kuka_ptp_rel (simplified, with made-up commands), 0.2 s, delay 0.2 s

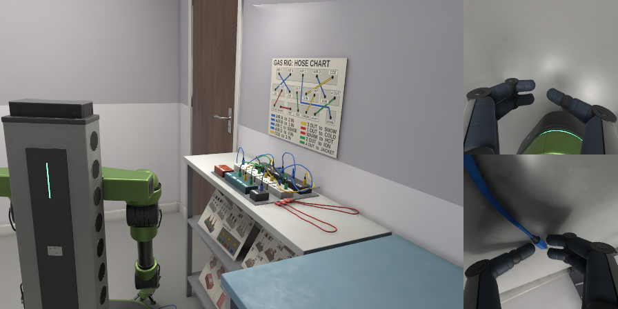R joints -10 11 48 20 -22 -145, 526 -42 8, 2 63 -78, -88 38 28, 16, tips 0 -17 129, 12 16 130, -12 16 131. L joints 26 -14 141 27 -109 100, 358 341 343, 11 33 -94, 48 -84 -24, 16, tips 0 17 130, 12 -16 131, -12 -16 130. Torso joints 28. Base. Camera -1224 -557 1334, 97 0 -24, 1 -100 3

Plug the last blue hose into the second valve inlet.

R: PTP_REL {A1 0.27, A2 1.50, A3 -2.09, A4 0.99, A5 -1.23, A6 -1.14}
R: GRIP(1.7)
R: SET_thumb({thumb_x 0.0, thumb_y 2.9, thumb_z -0.3})
R: SET_index({index_x 0.0, index_y -2.5, index_z 0.1})
R: SET_middle({middle_x 0.0, middle_y -3.9, middle_z -0.9})
